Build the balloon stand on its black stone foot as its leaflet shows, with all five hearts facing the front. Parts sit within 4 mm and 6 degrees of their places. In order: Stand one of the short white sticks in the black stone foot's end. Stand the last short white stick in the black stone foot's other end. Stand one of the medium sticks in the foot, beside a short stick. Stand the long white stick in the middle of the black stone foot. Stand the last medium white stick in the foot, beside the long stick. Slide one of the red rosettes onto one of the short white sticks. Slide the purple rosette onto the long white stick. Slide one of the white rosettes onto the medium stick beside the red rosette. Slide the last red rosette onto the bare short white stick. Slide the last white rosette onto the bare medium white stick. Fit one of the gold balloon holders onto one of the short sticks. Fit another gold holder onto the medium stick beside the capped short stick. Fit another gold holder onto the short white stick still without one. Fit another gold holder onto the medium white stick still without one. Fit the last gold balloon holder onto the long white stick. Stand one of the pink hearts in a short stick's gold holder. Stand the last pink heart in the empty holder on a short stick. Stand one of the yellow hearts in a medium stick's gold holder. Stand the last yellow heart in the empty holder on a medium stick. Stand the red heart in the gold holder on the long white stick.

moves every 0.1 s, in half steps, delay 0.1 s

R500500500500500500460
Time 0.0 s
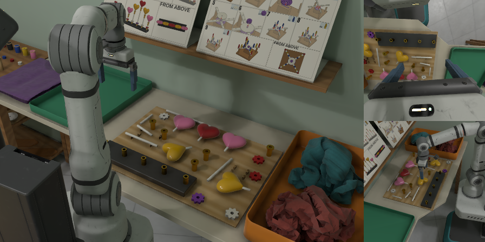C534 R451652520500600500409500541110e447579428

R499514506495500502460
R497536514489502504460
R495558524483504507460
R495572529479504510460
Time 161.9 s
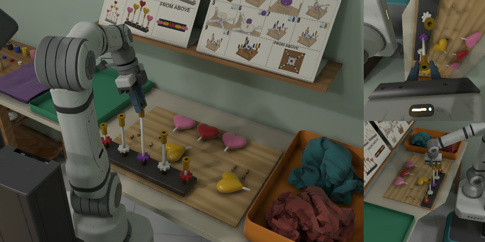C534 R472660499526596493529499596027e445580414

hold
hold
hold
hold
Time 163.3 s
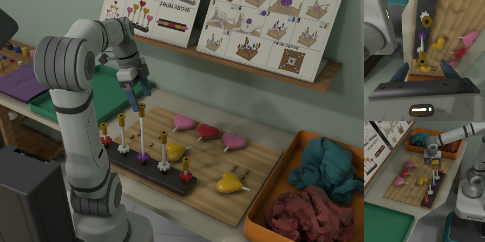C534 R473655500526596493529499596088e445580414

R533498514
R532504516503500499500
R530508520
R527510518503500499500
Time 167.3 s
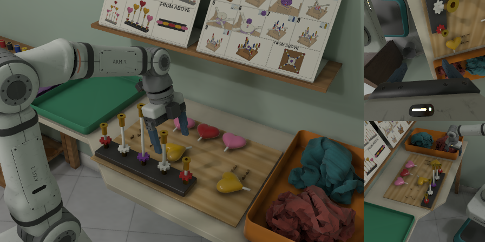C534 R497658453522596485568495573093e423579395

hold
hold
R513510518500494500500 B500500500
R528520538499488502500
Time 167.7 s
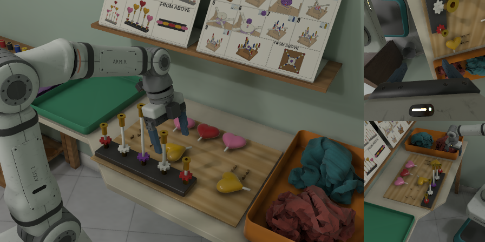C534 R497658453522596486568495573093e423579395

R539528555497482501500
R546532565497478501500
R548536573498476499500
R554540581498474499500
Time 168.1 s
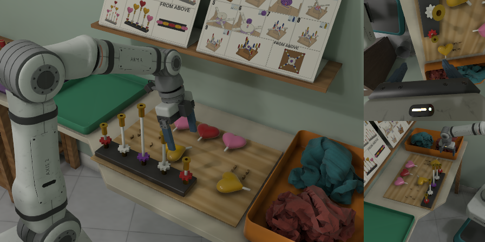C534 R506664465523596487557497582093e432580405

R557544582498472499500
R558544581498472499500
R555546581498472499500
R555546581499472497500
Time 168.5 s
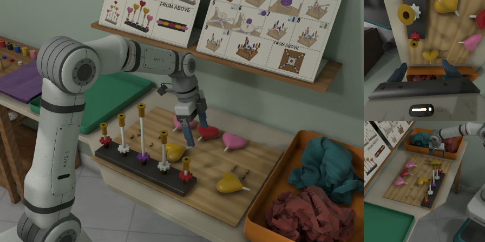C534 R518673483526596490540499592093e444584420

R555548581501474498500
R555548581501474498500
R553548582500472496500
R553550582500472496500
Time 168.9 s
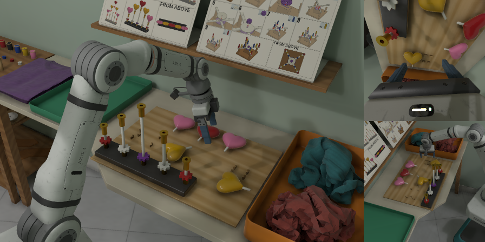C534 R528683498528596494524500597093e456592435

R554550581500472496500
R554552581501472494500
R551554581501472494500
R550554579501474494500
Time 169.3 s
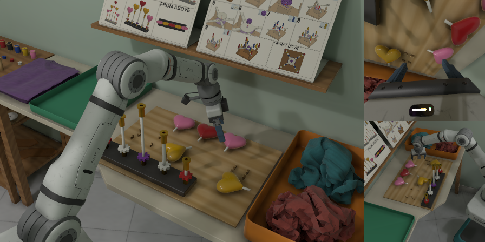C534 R541695517532595500501500600093e466604449

R546552572501476494500
R540550563503478495500
R529546548503482495500
R521542533502486496500
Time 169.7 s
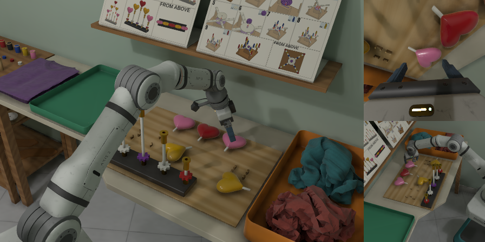C534 R550706532535594506484500599093e474619459

R511524519
R504508506501498498500
R500498500
hold
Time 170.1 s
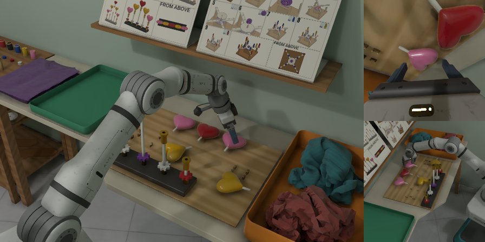C534 R552711535536593507479500598093e476624463

hold
hold
R498514499
R498530499
R500538500
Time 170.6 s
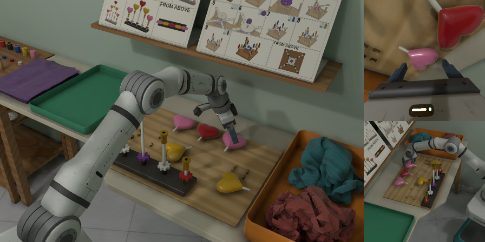C534 R552712535536593508479500598093e476624463

R500532500
R501522498
R500514500
R500508500
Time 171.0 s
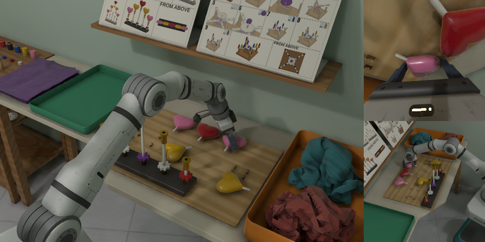C534 R552719535536593507479500598093e477627464

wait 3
R500498500500500500460
R500498500500500500460
R500500500500500500460
hold
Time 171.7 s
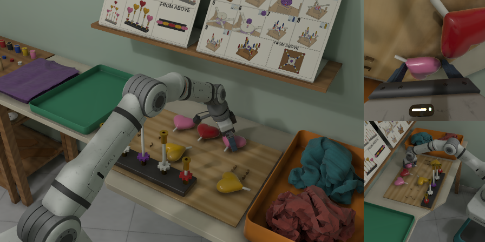C534 R552720535536593507479500598093e478628464

hold
hold
R498498499500500500460
R500498500500500500490
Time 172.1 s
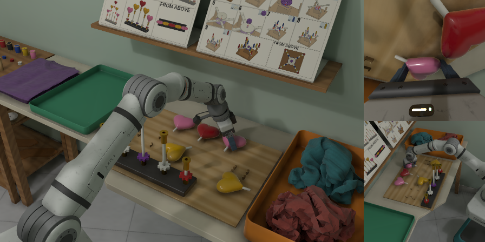C534 R552720535536593507479500598082e478628464

R500498500500500500490
R500500500500500500490
hold
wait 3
R496476500502500501500
